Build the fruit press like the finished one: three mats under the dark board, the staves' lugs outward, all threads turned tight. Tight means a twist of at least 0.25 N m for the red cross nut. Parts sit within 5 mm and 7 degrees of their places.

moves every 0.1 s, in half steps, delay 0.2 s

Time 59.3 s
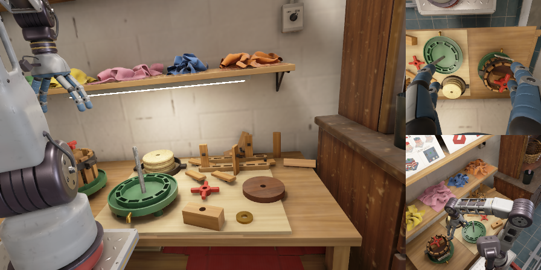C518 R394525420500600500401500511126t518426647i518574647m482574647r482426647e420442332

hold
B500495500
B500483500
B500467500
B500453500
B500444500
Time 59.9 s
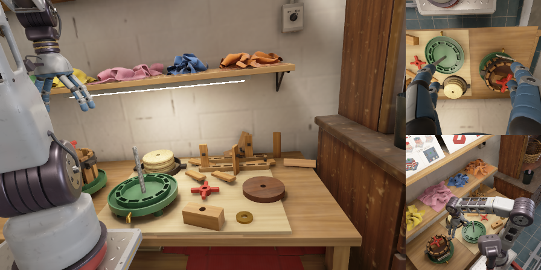C518 R400525419501600500401501511126t518426647i518574647m482574647r482426647e426442331

B500442500
B500446500
B500457500
B500472500
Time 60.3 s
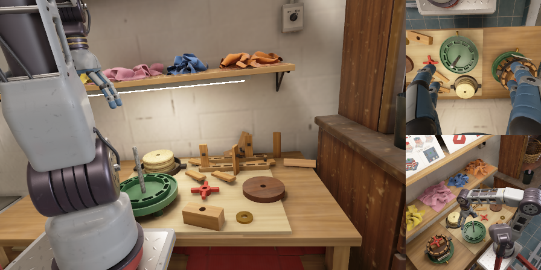C518 R422525416500600500401500511126t518426647i518574647m482574647r482426647e448442329

hold
hold
hold
hold
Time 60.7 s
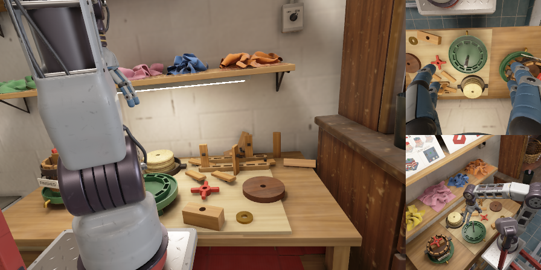C518 R429525416500600500401500511126t518426647i518574647m482574647r482426647e456442328

hold
hold
R517500508
R535500516
R543500521
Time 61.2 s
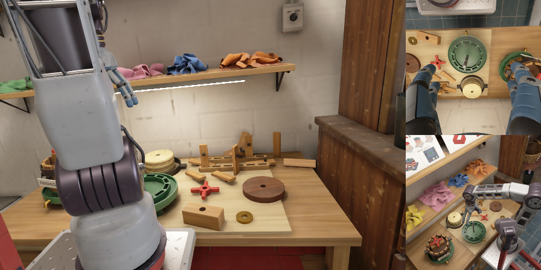C518 R429525416500600500401500511126t518426647i518574647m482574647r482426647e455442328

R538500518
R523500513
R509500505
hold
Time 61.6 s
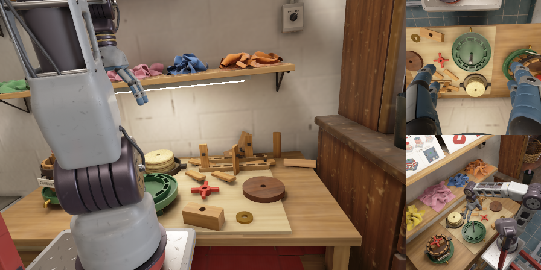C518 R437525419500600500401500511126t518426647i518574647m482574647r482426647e453441330

hold
R500500500
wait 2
R500498500e501508499
Re501514496
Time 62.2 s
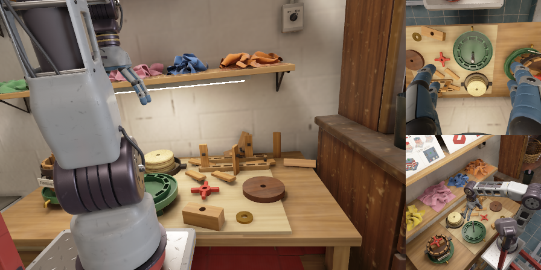C518 R438525420500600500401500511126t518426647i518574647m482574647r482426647e453441330

Re503522494
Re503524494
Re503530494
Re503534494
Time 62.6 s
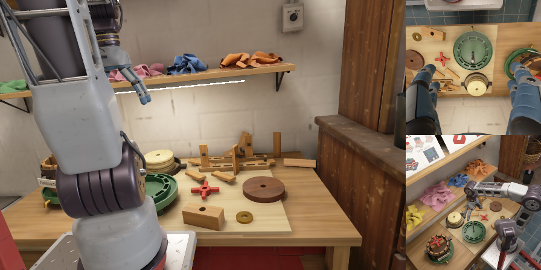C518 R438525420500600500401500511126t518426647i518574647m482574647r482426647e453445329

Re504538496
Re504540496
R500498500e503542497
Re501544499
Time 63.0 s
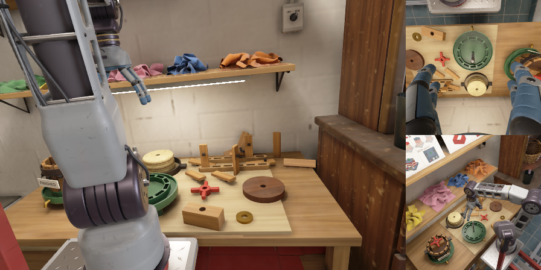C518 R438524420500600500401500511126t518426647i518574647m482574647r482426647e454452328

Re501544499
Re501544501
Re501544501
Re500544503
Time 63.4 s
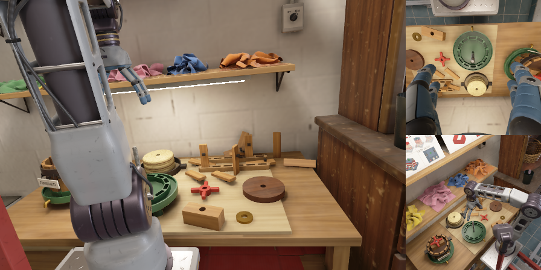C518 R438524420500600500401500511126t518426647i518574647m482574647r482426647e454461327

Re500544503
Re499544504
Re499544507
Re499544507
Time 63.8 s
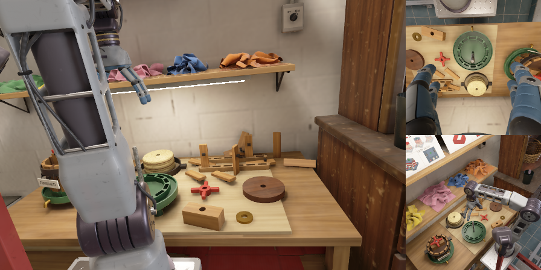C518 R438524420500600500401500511126t518426647i518574647m482574647r482426647e454471328

R499502501e499542507
Re499536507
Re497528506
Re499522504
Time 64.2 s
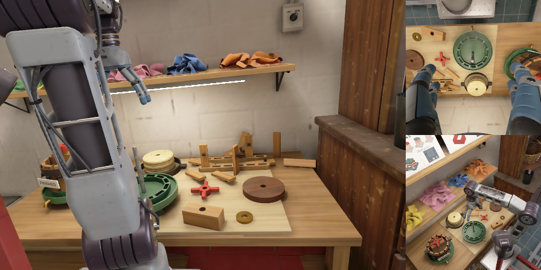C518 R437525420500600500401500512126t518426647i518574647m482574647r482426647e454479329

hold
Re499512501
hold
hold
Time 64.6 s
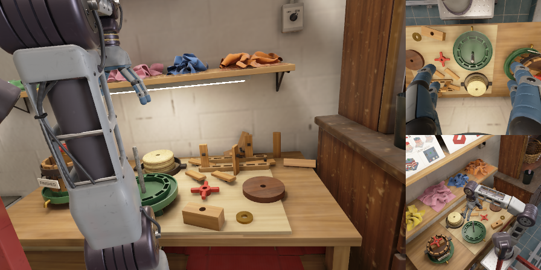C518 R437524420500600500401500512126t518426647i518574647m482574647r482426647e454482330

hold
hold
hold
R500504500
R501512499e499512499
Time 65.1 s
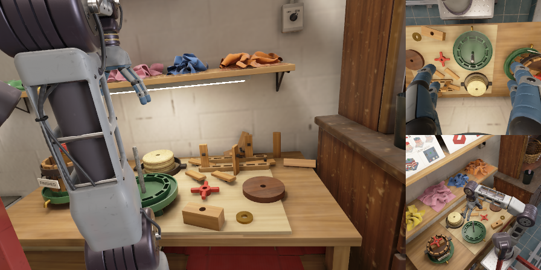C518 R437524420500600500401500512126t518426647i518574647m482574647r482426647e453483330

R501526499e499526499
R500538500e499540499
R500548500e499544499
R499556499e498546496
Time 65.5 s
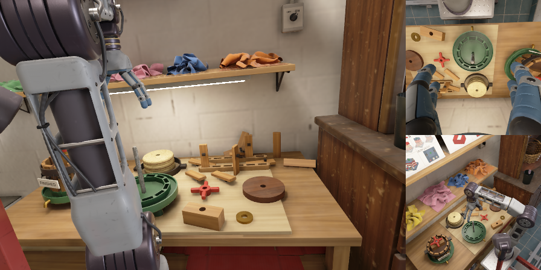C518 R438529420500600500401500512126t518426647i518574647m482574647r482426647e453487330

R499554499e498544496
R500548500e497542497
R501540499e496542499
R501542499e496542499
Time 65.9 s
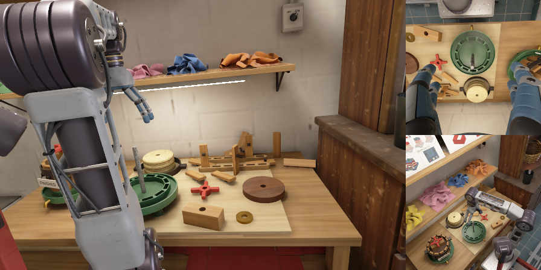C518 R438540419500600500401500512126t518426647i518574647m482574647r482426647e453496329

R499542499e496542499
R500544500e496542499
R500544500e496542499
R500544500e496542499
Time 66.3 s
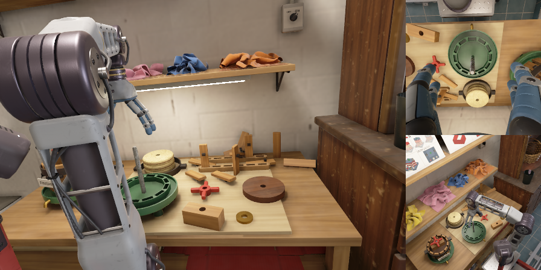C518 R438549419500600500401500511126t518426647i518574647m482574647r482426647e452505329

R500542500e496542499
R500544500e496542499
R500542503e494542500
R500532503e494542503
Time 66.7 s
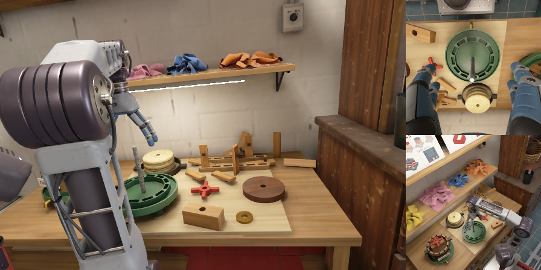C518 R438558419500600500401500512126t518426647i518574647m482574647r482426647e451513328

R500518503e496528504
hold
hold
R500502500
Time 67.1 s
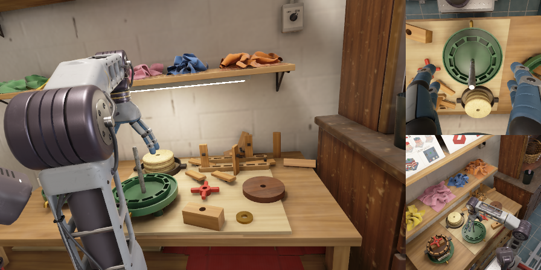C518 R438562420500600500401500512126t518426647i518574647m482574647r482426647e450519329

hold
hold
E503491
E513468
E525438
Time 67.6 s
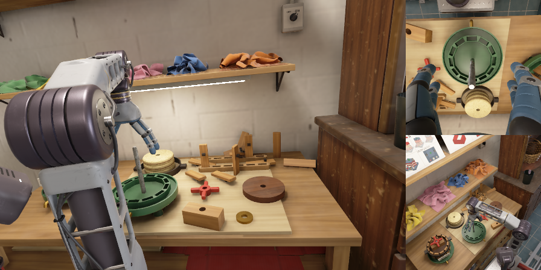C518 R438562420500600500401500512126t518426647i518574647m482574647r482426647e450519329

E534416
E534414
E525436
hold
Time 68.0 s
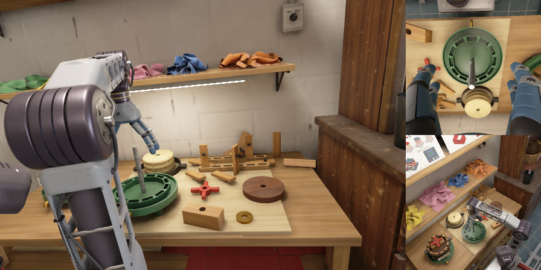C518 R438562420500600500401500512126t518426647i518574647m482574647r482426647e450519329

hold
hold
hold
hold
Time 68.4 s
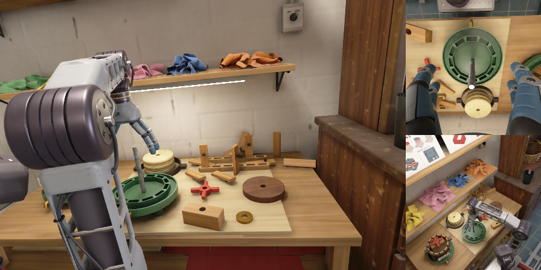C518 R438562420500600500401500512126t518426647i518574647m482574647r482426647e450519329

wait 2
Rt500497498i500504498m500504498r500496498
Rt500488493i500512494m500512494r500488494
Rt500479486i500522487m500522487r500478487
Rt500477483i500524484m500524484r500476484
Rt500484487i500518487m500518487r500482487
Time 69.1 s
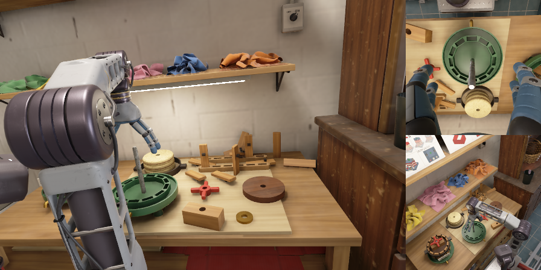C518 R438562420500600500401500512126t518415640i518584642m482584642r482416642e450519329

hold
hold
hold
R502508526504498502500t500501501i500499501m500499501r500501501
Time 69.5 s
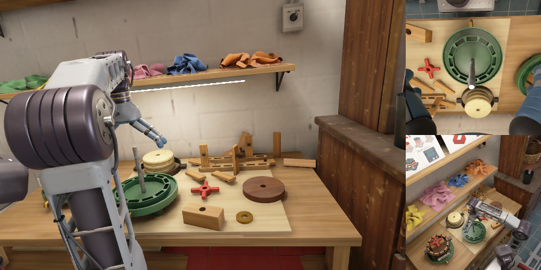C518 R438562420500600500401500512126t518399627i518602629m482602629r482399629e450519329

R505518555508494504500t500504503i500495503m500495503r500505503
R506528582518486506500t500508506i500491505m500491505r500509505
R507532596527480509500t500510508i500488507m500488507r500512507
R508534605536476510500t500511509i500488508m500488508r500512508
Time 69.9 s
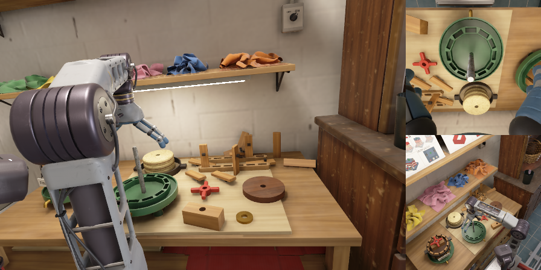C518 R438565429498600506400497507126t518403630i518597632m482597632r482403632e449519334

R508534608539474510500i500493505m500493505r500507505
R508532608540474509500t500508504i500485507m500485507r500515507
R508534608542474508500t500499500i500499501m500499501r500501501
R508534608543476507500t500502502i500498502m500498502r500502502
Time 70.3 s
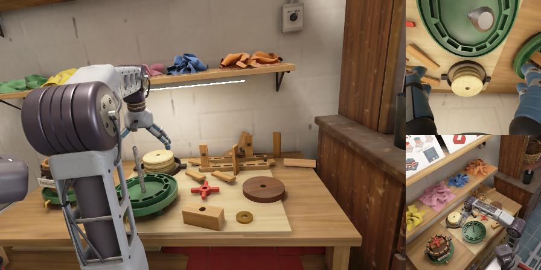C518 R439572452487595528401491487126t518414639i518585640m482585640r482415640e449519340

R508536608545478506500t500506503i500492504m500492504r500508504
R508538608545478503500t500525509i500462510m500462510r500538510
R508540601544480501500t500501500i500499500m500499500r500501500
R506542579533484500500t500494498i500511496m500511496r500489496
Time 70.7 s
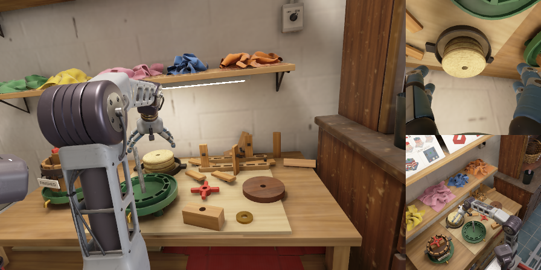C518 R440578474477582552405493468126t518423643i518572646m482572646r482428646e449519349

R506540553523490500500
R502528526513496500500r500490496
hold
hold
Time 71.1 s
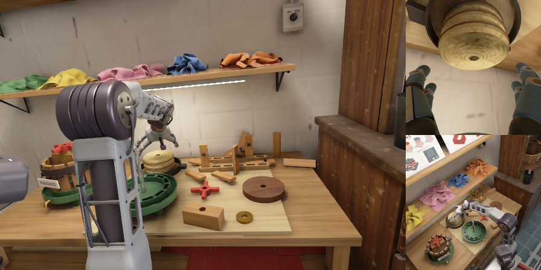C518 R441586487472573563408499460126t518418642i518582642m482582642r482418642e450520356

hold
hold
hold
R498500501
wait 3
R493518501
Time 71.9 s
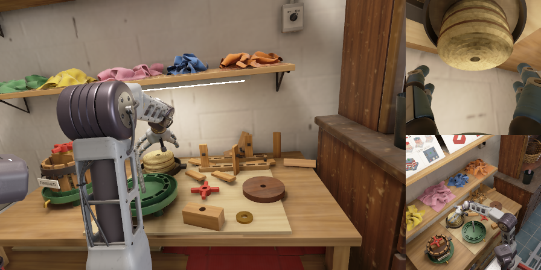C518 R441586487472572564408500460126t518417641i518583642m482583642r482417641e450520356

R488536504502500499500
R490546503
R496542501
R500526500
hold
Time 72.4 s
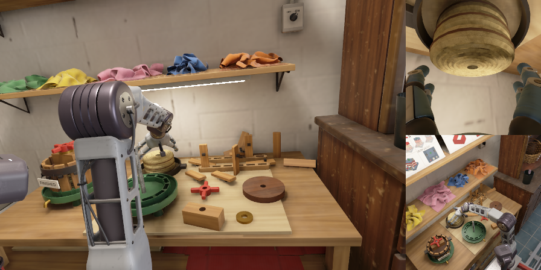C518 R439593487472572564408500460126t518417641i518583642m482583642r482417641e450520358

hold
hold
R500500500t500505503i500496502m500496502r500503502
Rt500509505i500493504m500493504r500507504
Rt500511505i500489505m500489505r500510505
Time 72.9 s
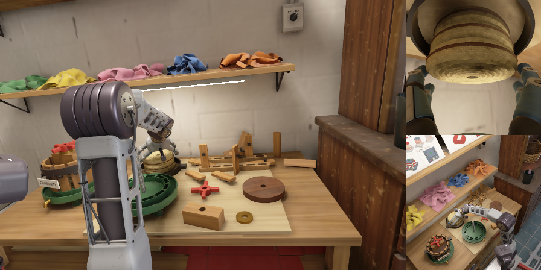C518 R439595488472572564408500460126t518418642i518582642m482582642r482417642e450520359

Rt500510503i500489504m500489504r500512504
Rt500495498i500501500m500489502r500511502
Rm500490500r500510500
Rm500496500r500505500
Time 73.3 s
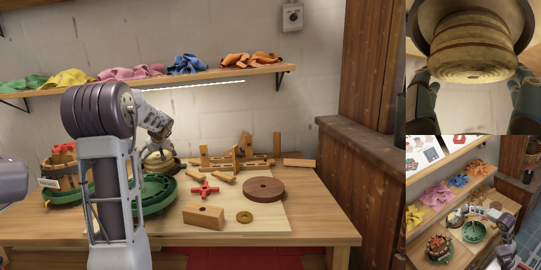C518 R439595488472572564408500460126t518425645i518575645m482569647r482430647e450520359

Rm500496500r500505500
Rt500513505i500487505m500489502r500512502
Rt500532508i500458508m500460500r500539500
Rt500549507i500433502m500439490r500561490
Rt500552504i500425497m500437485r500564484
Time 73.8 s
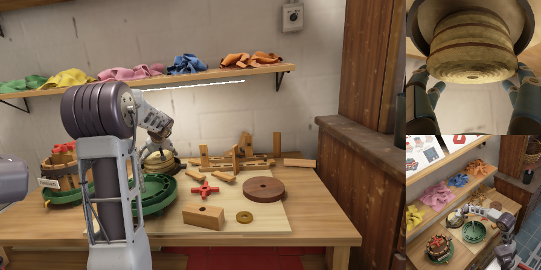C518 R439595488472572564408500460126t518424646i518575646m482558648r482442648e450520359

Ri500429497m500437484r500564483
Rr500564483
R500490500m500435483
R500470497
R499444483497500500500
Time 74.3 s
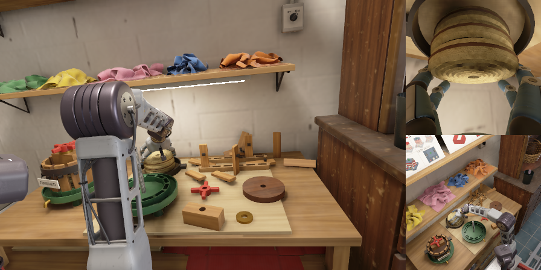C518 R439595487473572564408500460126t519428647i518571646m482556648r482446648e450520359

R500426457494502499500
R500416434493504501500
R498416420491504502500
R498422416490502503500
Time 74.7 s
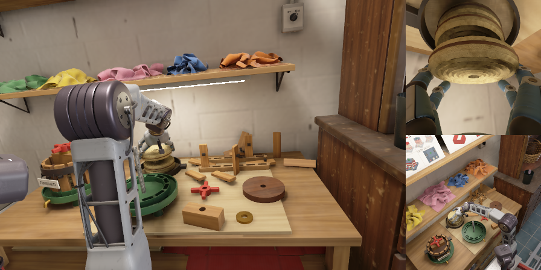C518 R439583482473573562408500461126t520429647i518571646m482556648r482446648e450519349

R496424414490498503500
R495426412491494505500
R494428411494492505500t498548503i501428497
R496434407497488505500
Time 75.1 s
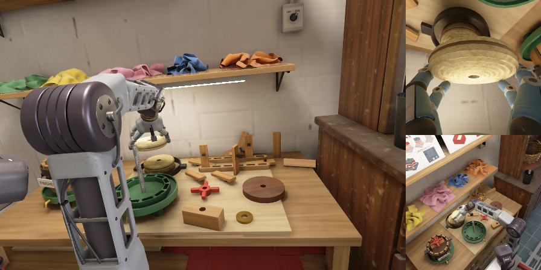C518 R438567464472577558408496462126t520429647i518571646m482556648r482446648e448519333

R495440402499484506500
R498454397505482503500
R499468392512482499500
R502488399515484496500
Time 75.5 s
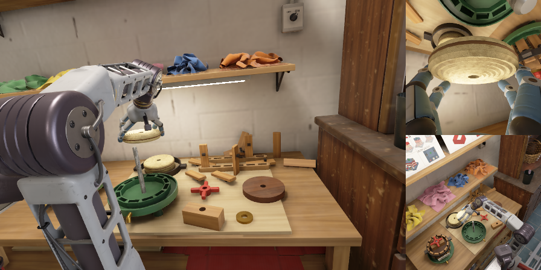C518 R437555445465576554412492454126t520429646i518571646m482556648r482446648e445521317

R504504421513488495500
R503512452509492495500
R500508477
Ri501428497m501435483r501563483
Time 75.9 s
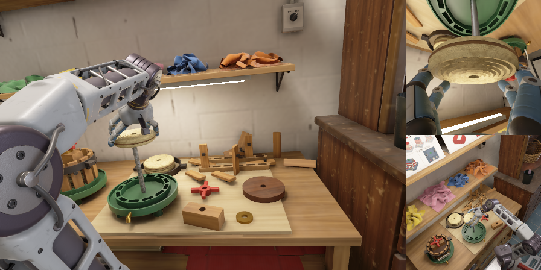C518 R438553427461572558416499445126t520429646i518571646m482556648r482446648e439526301

Rt498547504i501428497m501435483r501563483
Ri501428497m501435483r501563483
Ri502428497m501435483r501563483
R501500502i502428497m501435483r501563483
R500508503496500498500i502428497m501435483r501563483
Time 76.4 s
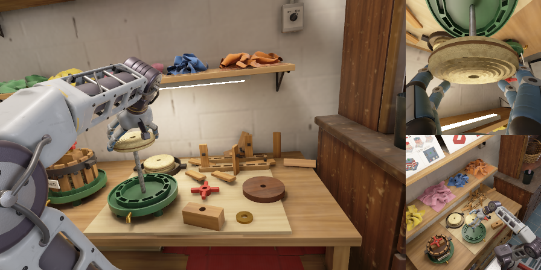C518 R438554425461572558417500444126t520429646i518571646m482556648r482446648e438527300

R498516504495500497500i502428497m502435483r502563483
R498518504i502428497m502435483r502563483
R498518501499500498500i502428497m502435483r502563483
R500518500i502428497m502435483r502563483
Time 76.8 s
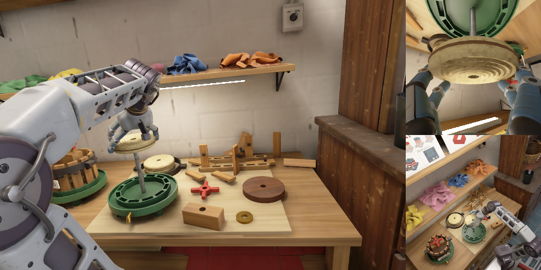C518 R438556426462574556417500444126t520429646i518571646m482556648r482446648e440526301

R500516500i502428497m502435483r502563483
R500510500i502428497m502435483r502563483
Ri502428497m502435483r502563483
Ri502428497m502435483r502563483
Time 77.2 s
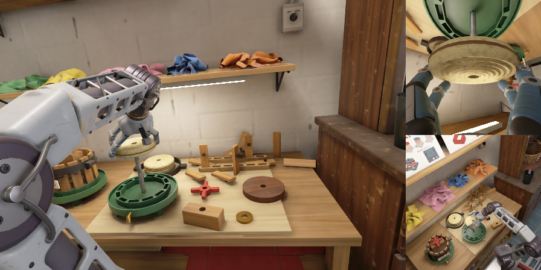C518 R437560426463574556417500444126t520429646i518571646m482556648r482446648e440526300

Rt497547504i502428497m502435483r502563483
R502504499i502428497m502435483r502563483
R502524499i502428497m502435483r502563483
R500548500t498546504i503428497m502435483r502563483
R500566500i503428497m502435483r502563483
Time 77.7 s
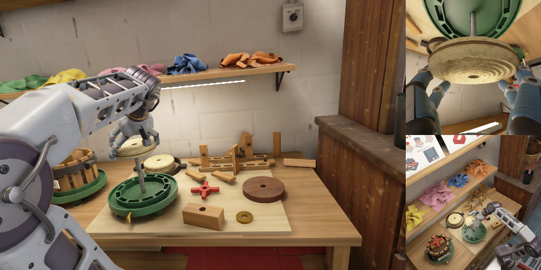C518 R438561426462574556417500444126t519429646i518571646m482556648r482446648e440526300

R500572500i503428497m502435483r502563483
R500574500i503428497m502435483r502563483
R500574500i503428497m502435483r502563483
R502572499i503428497m502435483r502564483
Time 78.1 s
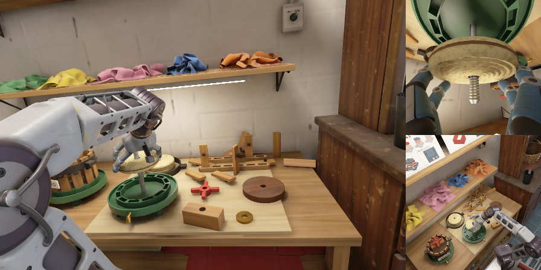C518 R437576426462574556417500444126t519428646i518571646m482556648r482446648e440527300

R502568499i503429497m502435483r502564483
R500556500i503428497m503435483r503564483
R500540500i503428497m503434483r503563483
R502520499i503428497m503434483r503564483
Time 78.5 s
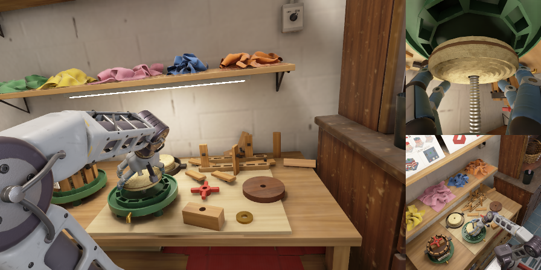C518 R437589426462574556417500444126t519428646i518571646m482556648r482446649e440526301

Ri503428497m503434483r503564483
R500500500t497546504i503428497m503434483r503564483
Ri503428497m503434483r503564483
Rt498534505i502445503m502448491r502550491
Rt499511503i501482505m501482501r501518500
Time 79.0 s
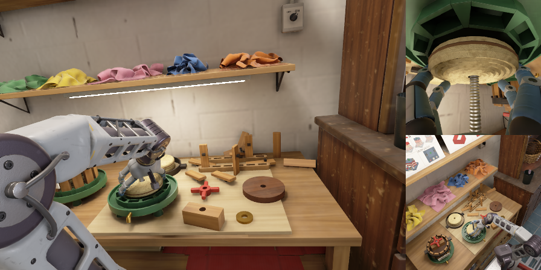C518 R438592426462574556417500444126t519428646i518571646m482556649r482446649e440526302

Rt501500500i500500501m500501500r500499500
Rt500500501i500500501
Rt500500501i500499501m500502500r500498500
Rt500501501i500498501m500502500r500498500
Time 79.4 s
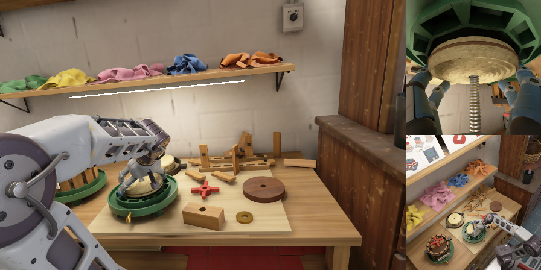C518 R437592426462574556417500444126t520425645i518576645m482556649r482446649e440526302

Rt500498500i500502500m500507500r500493500
Rt500496498i500506497m500515498r500484499
Rt499494497i500509495m500518496r500480496
Rt499491495i500510493m500517494r500481494
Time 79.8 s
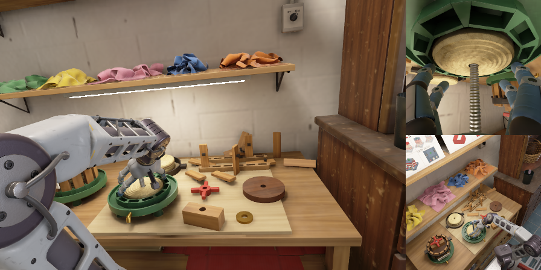C518 R438592426462574556417500444126t519425646i518576646m482564649r482438649e440526302

Rt499492495i500509494m500513494r500486493
Rt500496498i500505497
Rt500500499i500502499
Ri500499501
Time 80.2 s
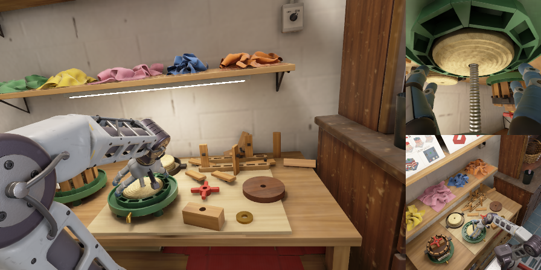C518 R438592426462574556417500444126t518416641i518586639m482581642r482419642e440526302

Ri500498502
Ri500497502
R502496499t500500501
R505478491
R509456488498502501500
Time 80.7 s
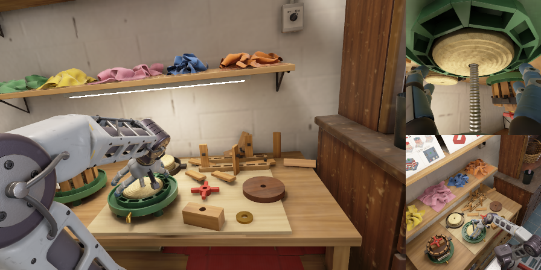C518 R438592426462574556417500444126t518417641i518584641m482583641r482417641e440526302

R507432499493512508500
R504422518485524517500
R497422548480534523500
R494430573480538523500
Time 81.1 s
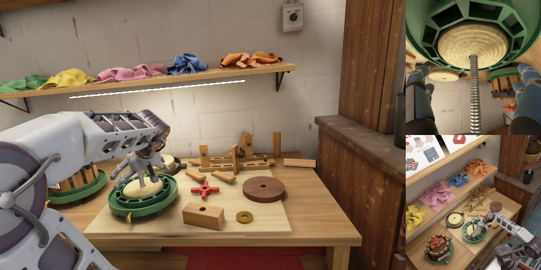C518 R439582425463574556414495449126t518417642i518583641m482583641r482417641e439526300

R496446592484532512500
R505462600493520501500
R511486605503504488500
R516506605510492480500
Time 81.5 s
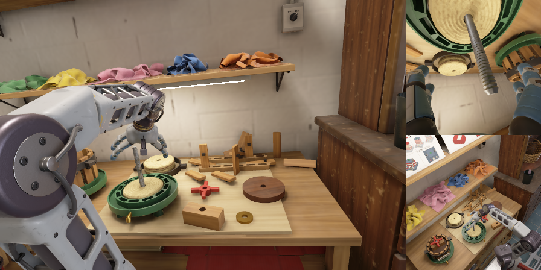C518 R439569440467577554406480472126t518417642i518583641m482583641r482417641e446521316

R514526603512488480500
R509542599513488485500
R504552596513490490500
R499560592513492495500
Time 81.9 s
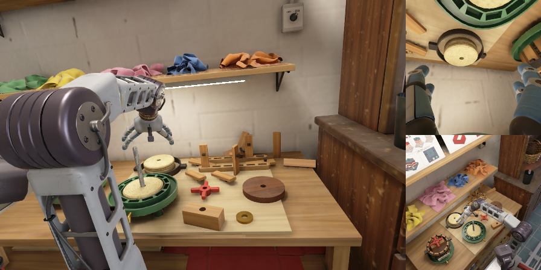C518 R442571461474578557406493467126t518417642i518583641m482583641r482417641e448519335

R496566586512494499500
R495570578510496500500
R497564558508498501500
R497554535
